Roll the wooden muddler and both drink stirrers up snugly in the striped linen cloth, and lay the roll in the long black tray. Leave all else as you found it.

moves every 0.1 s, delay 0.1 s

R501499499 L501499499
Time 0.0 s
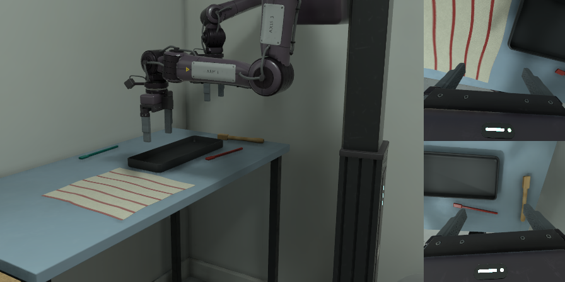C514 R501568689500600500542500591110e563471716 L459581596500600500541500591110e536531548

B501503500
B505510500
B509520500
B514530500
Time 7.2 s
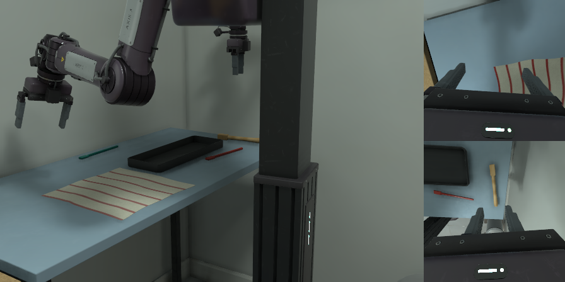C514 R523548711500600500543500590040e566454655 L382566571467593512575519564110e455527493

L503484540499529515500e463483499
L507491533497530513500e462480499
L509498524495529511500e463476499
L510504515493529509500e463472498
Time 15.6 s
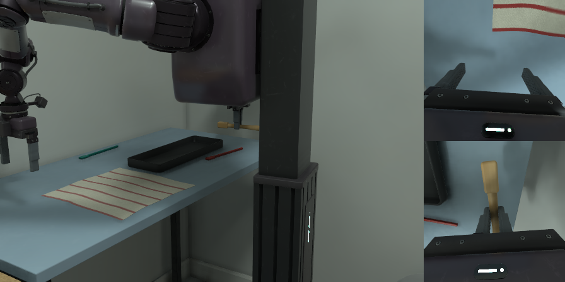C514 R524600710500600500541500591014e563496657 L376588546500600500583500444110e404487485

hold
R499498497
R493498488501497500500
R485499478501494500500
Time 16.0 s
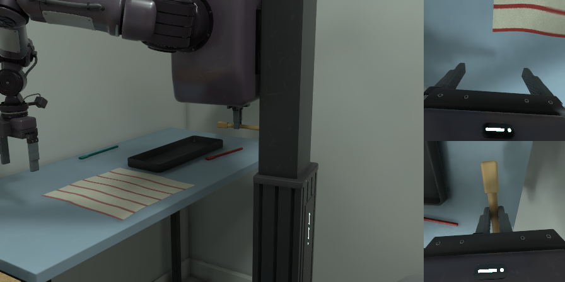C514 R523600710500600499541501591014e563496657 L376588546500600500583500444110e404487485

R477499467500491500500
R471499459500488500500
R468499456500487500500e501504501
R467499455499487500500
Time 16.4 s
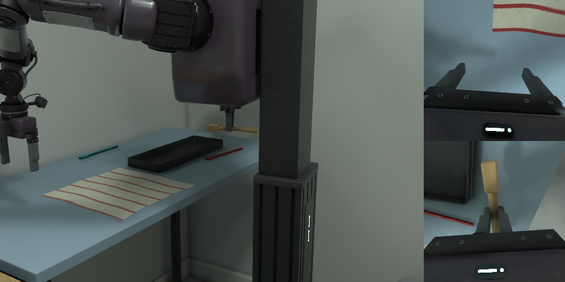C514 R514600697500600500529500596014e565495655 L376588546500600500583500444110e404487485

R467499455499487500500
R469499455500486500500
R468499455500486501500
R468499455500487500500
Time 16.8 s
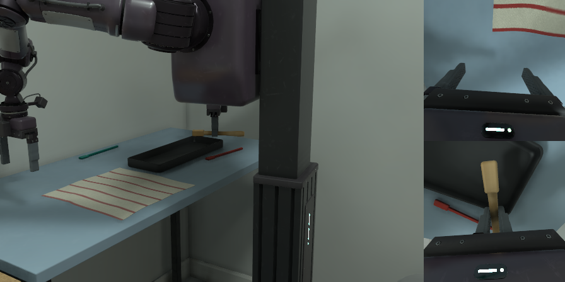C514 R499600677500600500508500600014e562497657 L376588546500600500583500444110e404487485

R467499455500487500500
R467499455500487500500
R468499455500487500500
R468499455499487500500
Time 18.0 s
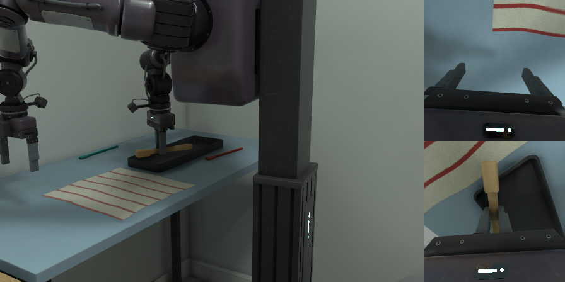C514 R457600617500600500450500586014e507507664 L376588546500600500583500444110e404487485

R468499456500487500500
R468498456500487500500
R468499455499487500500e452498467 L501499500
R468499455499486501500e453492461
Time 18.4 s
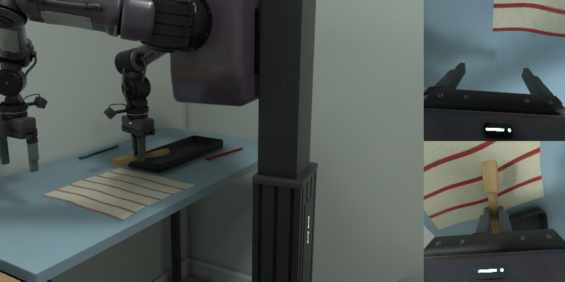C514 R442600598500600501433500574014e482504653 L376588546500600500583500444110e404487485

R468500456500486501500e458494459
R470503459500487501500
R479515470500491500500
R489527483500495500500
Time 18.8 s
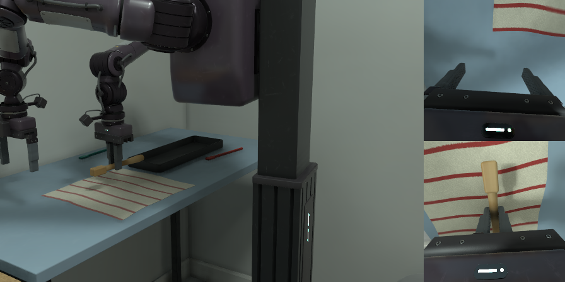C514 R428601578500600500419500559014e464502636 L376588546500600500583500444110e404487485

R496527494
R500520500500500501510
R502510501500500501508
hold
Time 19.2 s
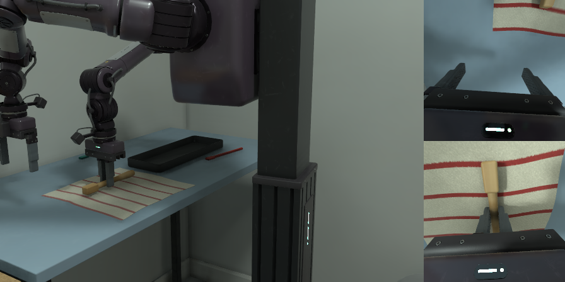C514 R425611574500600501417500555014e460509629 L376588546500600500583500444110e404487485

hold
hold
hold
hold
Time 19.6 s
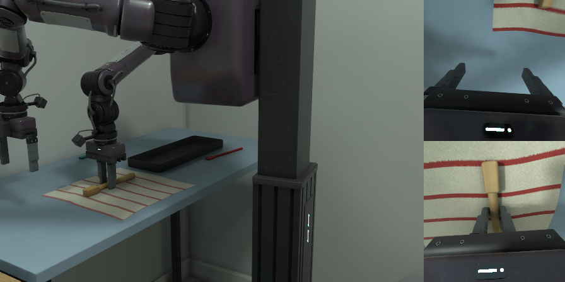C514 R425612574500600501417500555022e460509629 L376588546500600500583500444110e404487485

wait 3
R502500502
hold
hold
R501499500
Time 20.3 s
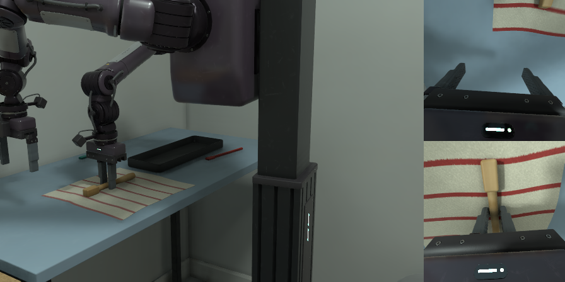C514 R425612574500600501417500555022e460510629 L376588546500600500583500444110e404487485

hold
R501496500
R501483501
R500470505500500500510
R496472520500500501500e506480513
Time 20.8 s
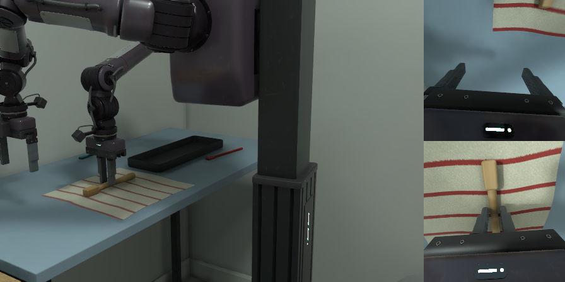C514 R425607575500600501417499555022e460508630 L376588546500600500583500444110e404487485

R492481537501500502500
R489490548502499502500
R488496552502499502500
R487498552502499503500
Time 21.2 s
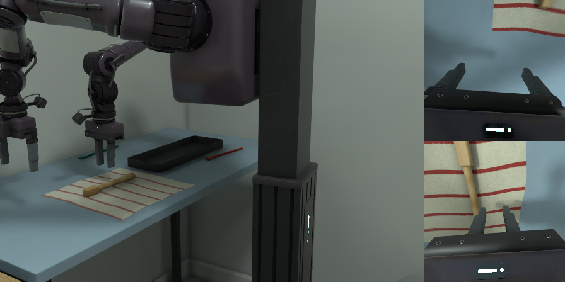C514 R420600591497600503416496555032e465500638 L376588546500600500583500444110e404487485

R487498551502499503500
R487498551502499503500
R487497550502499503500e512493511
R487497550502499503500
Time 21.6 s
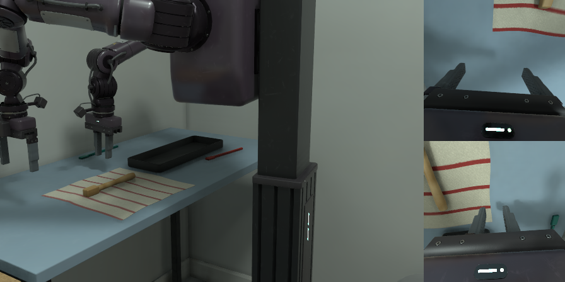C514 R414600614493600505416491553032e473498647 L376588546500600500583500444110e404487485

R487498550502499503500
R488498551503500503500
R487498551503500503500
R487497551502499503500
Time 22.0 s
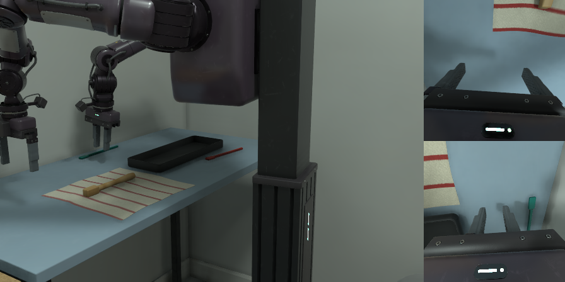C514 R407599636489599508416486552032e478496651 L376588546500600500583500444110e404487485

R487498550502499503500e499499500
R488498549502499503500
R488497545502499503500
R492498534502500502500
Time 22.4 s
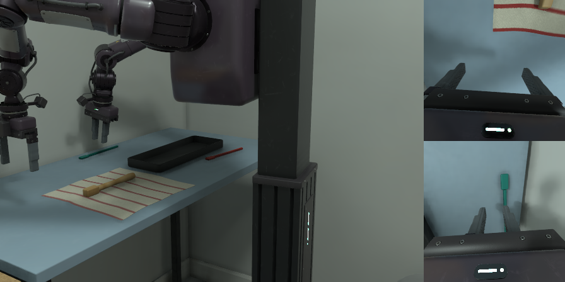C514 R400598659484598510415481550032e479496652 L376588546500600500583500444110e404487485

R495498522502500502500
R498498510
hold
R501499499500500500500
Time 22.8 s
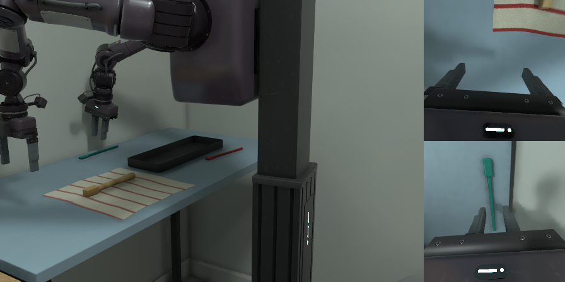C514 R398598667482598512416479549032e478497651 L376588546500600500583500444110e404487485

hold
hold
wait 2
R501499498
hold
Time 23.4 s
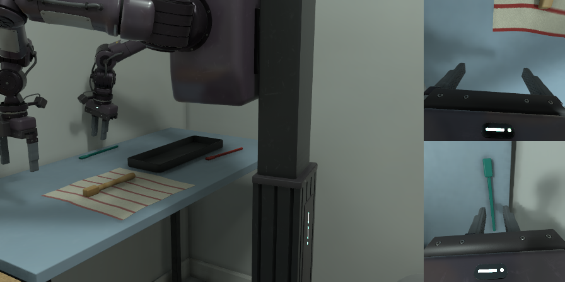C514 R398598667483598512416479550032e478497651 L376588546500600500583500444110e404487485

R501499498
hold
hold
hold
R500509499
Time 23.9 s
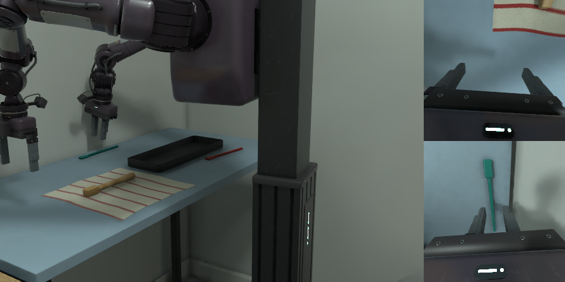C514 R398598667483598512416479550032e478497651 L376588546500600500583500444110e404487485

R499519500
R499523500
R498521500
R500518499
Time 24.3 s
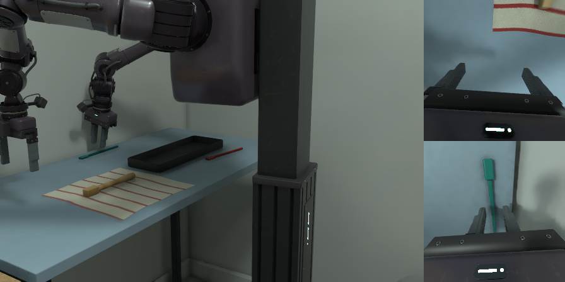C514 R397606667483598512416479550032e476502649 L376588546500600500583500444110e404487485

R501514499
R502508499
hold
hold
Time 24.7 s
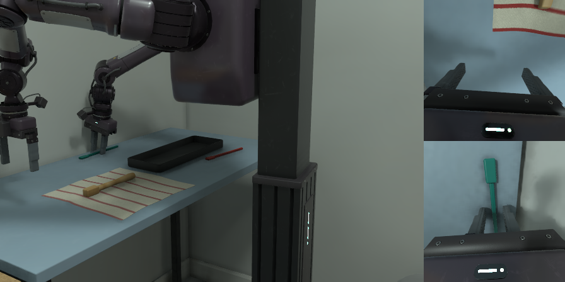C514 R397611667483598512416479549032e474506647 L376588546500600500583500444110e404487485

R501501499500500500468
hold
hold
hold
R501500500
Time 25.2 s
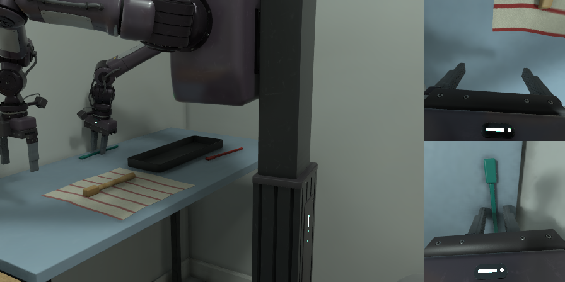C514 R397612667483598511416479549025e474506647 L376588546500600500583500444110e404487485

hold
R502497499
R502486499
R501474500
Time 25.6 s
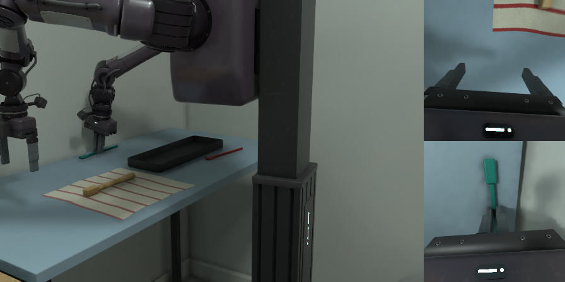C514 R397612667483598512416479549007e474506647 L376588546500600500583500444110e404487485

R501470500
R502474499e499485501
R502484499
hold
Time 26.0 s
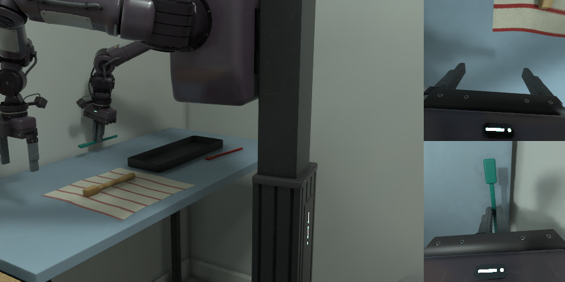C514 R397601667482598512416479549008e476499650 L376588546500600500583500444110e404487485

hold
hold
R505499485500500499500
R509499469499500498500
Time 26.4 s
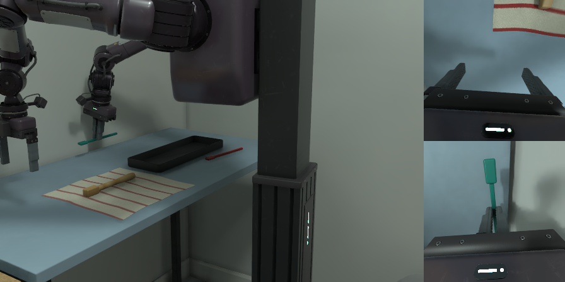C514 R397599667483598512416479549007e476498650 L376588546500600500583500444110e404487485

R512498457499501498500
R513499451498501497500
R513499448498501497500
R514499447498501497500e492499493 Le500501504
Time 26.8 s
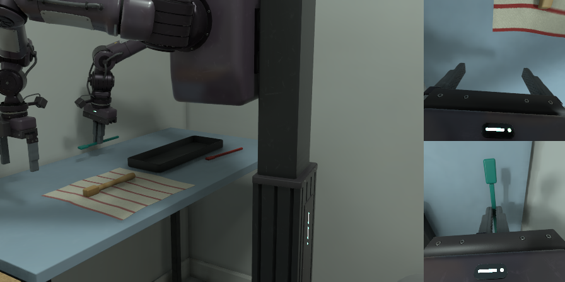C514 R401599650486598510416483551007e478497651 L376588546500600500583500444110e404487485

R514499448498501497500e490498492
R514499448498501497500
R514500447498501497500
R514500448498501497500
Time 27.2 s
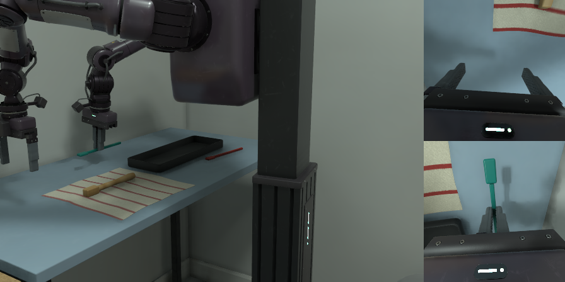C514 R407599627490599508416488552007e475496648 L376588546500600500583500444110e404486485

R514499448498501496500
R514499448498501497500
R513499448498501497500e483505481
R513500448497501497500e482504479
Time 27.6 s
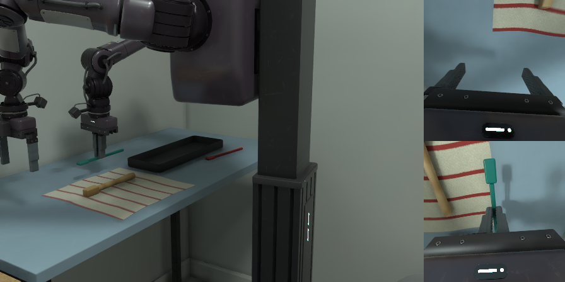C514 R413599604495600505416493554007e469499643 L376588546500600500583500444110e404486485

R514501449497501497500
R513505453498501497500
R509516467
R505527483499500499500
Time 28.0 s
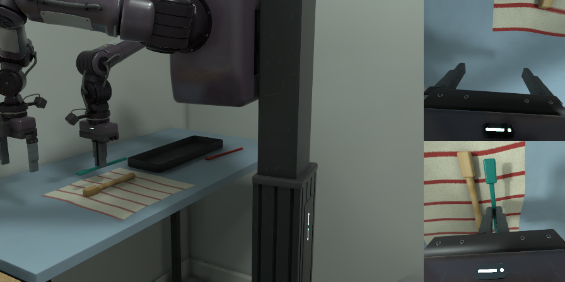C514 R419600582500600502417499556007e462502633 L376588546500600500583500444110e404486485

R503526494
R502519499500500501510
R501510500500500501507
hold
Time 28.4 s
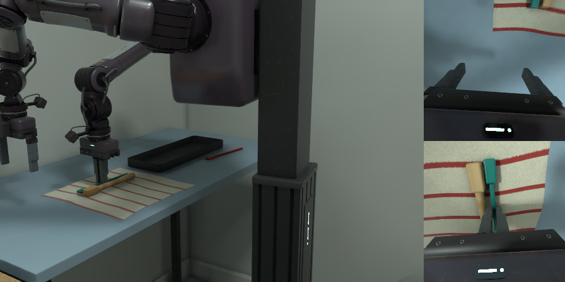C514 R420611577501600501417500556007e460509629 L376588546500600500583500444110e404487485

hold
R502499501
hold
hold
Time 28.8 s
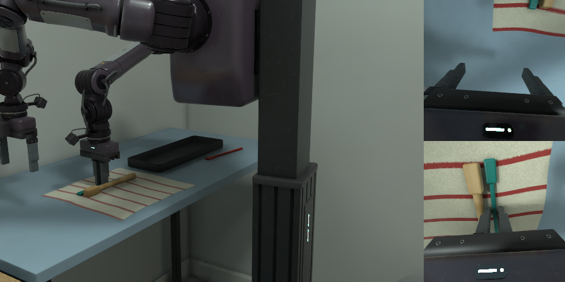C514 R420612577501600501417500556014e460509629 L376588546500600500583500444110e404487485

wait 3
R501500501
R501500502
hold
hold
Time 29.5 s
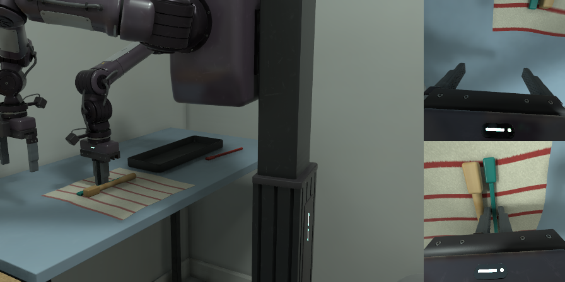C514 R420612577501600501417500556014e460509629 L376588546500600500583500444110e404487485

hold
R502482501
R506467504500500500518e503480509
R518471515
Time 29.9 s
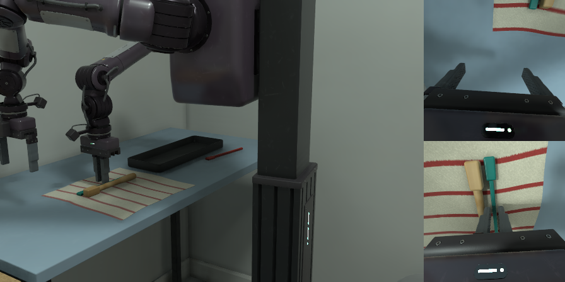C514 R421607578500600501417500556014e460508630 L376588546500600500583500444110e404487485

R532484528500501500500
R539493535500502500500
R540497537500502500500
R540499536500502500500e537495533
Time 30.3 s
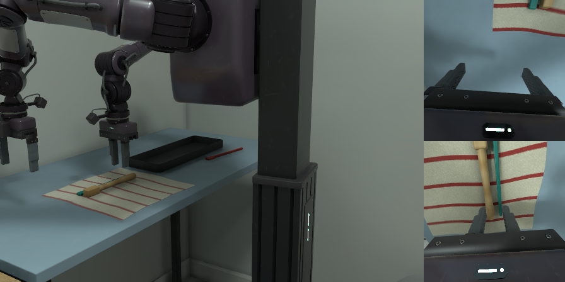C514 R434600590500600501418499557032e470502643 L376588546500600500583500444110e404486485

R540499535e540492531
R540498535500502500500
R540499535
R541499536500502499500
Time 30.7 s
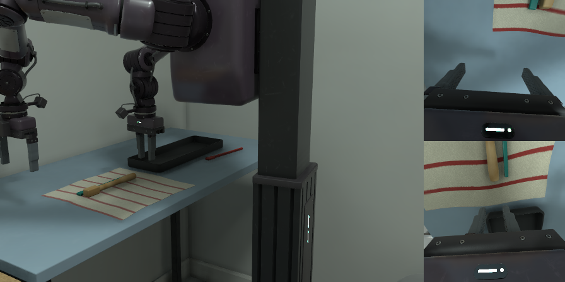C514 R451600606500600501420499560032e488499658 L376588546500600500583500444110e404486485

R541499536
R540499535500502500500
R540499535500502500500
R540499535500502500500
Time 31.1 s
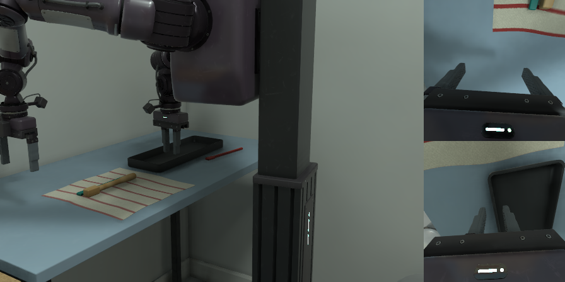C514 R468600623500600500421500562032e514499666 L376588546500600500583500444110e404486485

R540499535
R540498535500502500500
R540498535
R539499535500502500500
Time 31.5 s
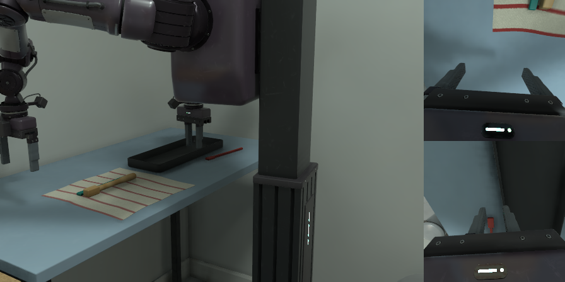C514 R486599639500600500423500564032e545500664 L376588546500600500583500444110e404486485

R539499535
R539499533501502500500
R536499531e533503475
R527499523
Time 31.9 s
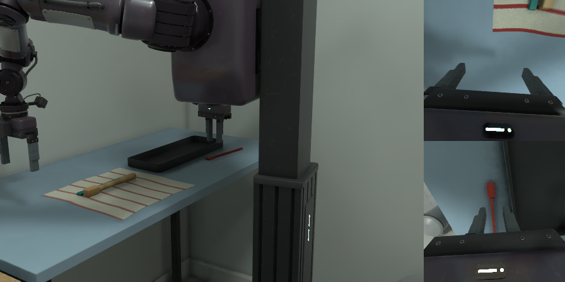C514 R503599655499600500425500566032e569500653 L376588546500600500583500444110e404486485

R516499514500501499500
R508499506
hold
hold
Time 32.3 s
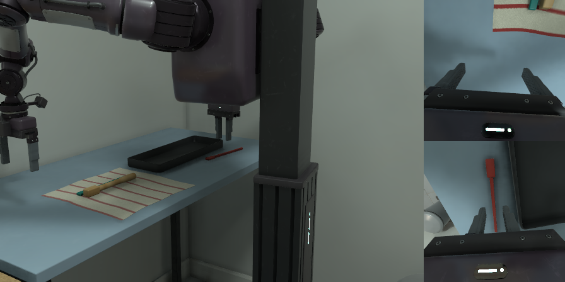C514 R509599661500600500425500567032e575501647 L376588546500600500583500444110e404486485

hold
hold
R500499499
R499499499
R499499498
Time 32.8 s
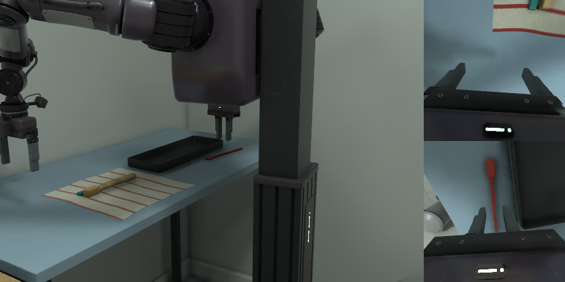C514 R509599661500600500425500567032e575501647 L376588546500600500583500444110e404486485

hold
hold
hold
R501509499
R502519499
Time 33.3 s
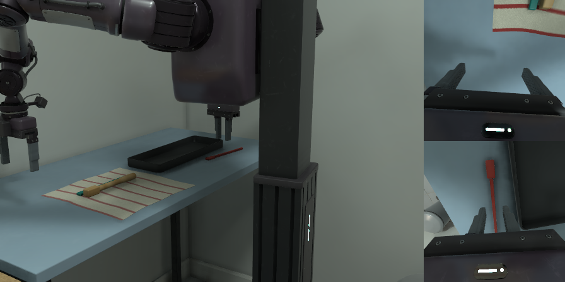C514 R508599660500600500425500567032e575501648 L376588546500600500583500444110e404486485

R502523499
R501521498
R501518498
R501514499
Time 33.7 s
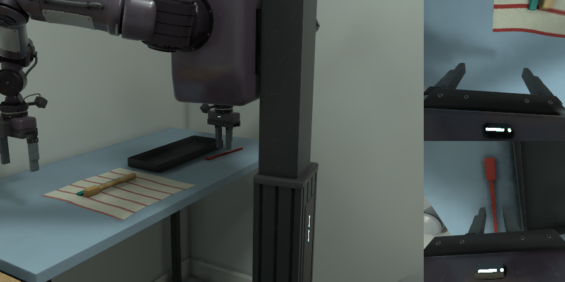C514 R509608660501600500425500567032e571500651 L376588546500600500583500444110e404486485

R501508499
hold
hold
R501499498500500501468
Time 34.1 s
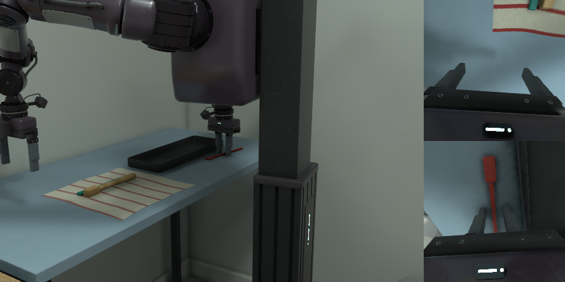C514 R509613660500600500425500567032e569500652 L376588546500600500583500444110e404486485

hold
hold
hold
hold
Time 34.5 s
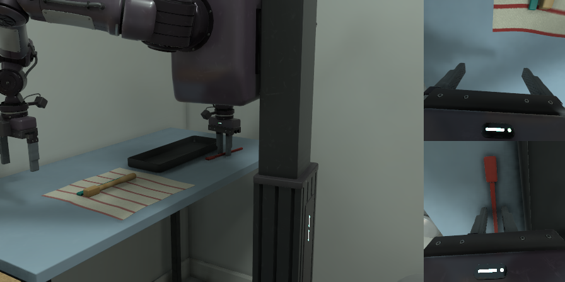C514 R509613660500600500425500567019e570500652 L376588546500600500583500444110e404486485

hold
R500497499
R500486499
R501474499
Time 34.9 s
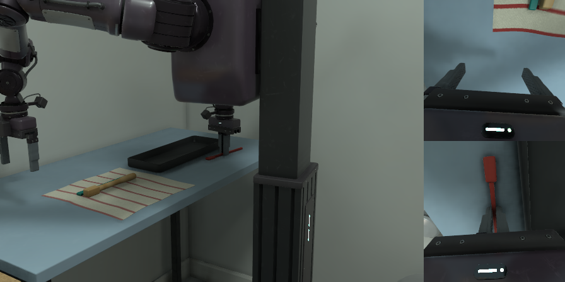C514 R509612660500600500425500567007e570500652 L376588546500600500583500444110e404486485

R501471499
R501474499
R500484499500500499500
hold
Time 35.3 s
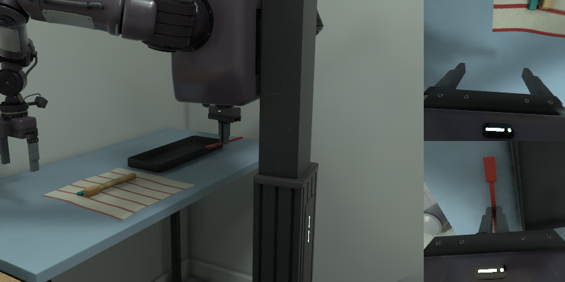C514 R509601660499600500425499567007e575499648 L376588546500600500583500444110e404486485

hold
hold
R491499490e493503507
R480499480e483505514
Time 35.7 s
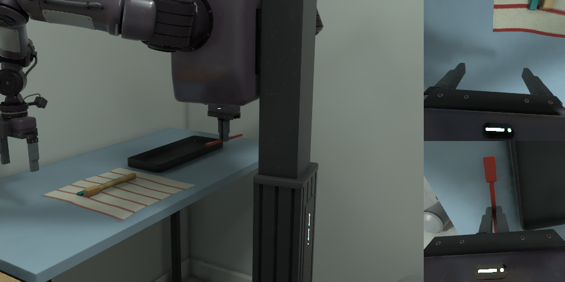C514 R509600660500600500425500567007e575499648 L376588546500600500583500444110e404486485

R469499474501499500500
R463499469500498500500
R461499466500498500500
R461499465500498500500
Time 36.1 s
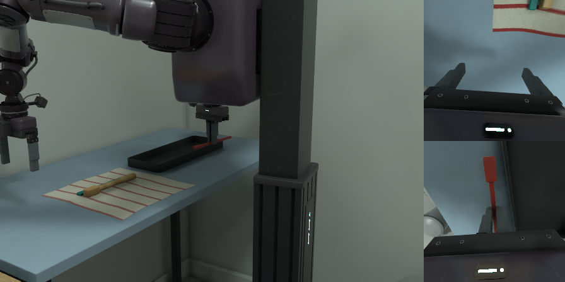C514 R496600650500600501425500566007e563500656 L376588546500600500583500444110e404487485

R462499465
R462498466499498501500
R461498466e437497512
R461499466500498500500e433499507
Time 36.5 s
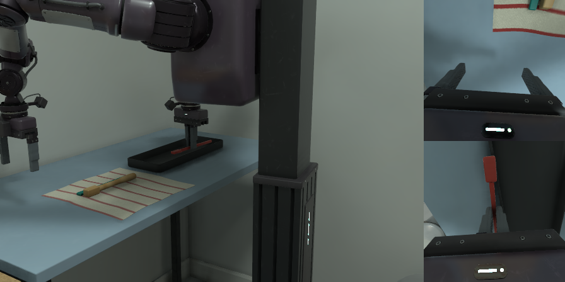C514 R479600635500600500423500563007e539500666 L376588546500600500583500444110e404486485

R460499467e433500501
R461499465500498500500
R461498466
R462499466500498501500
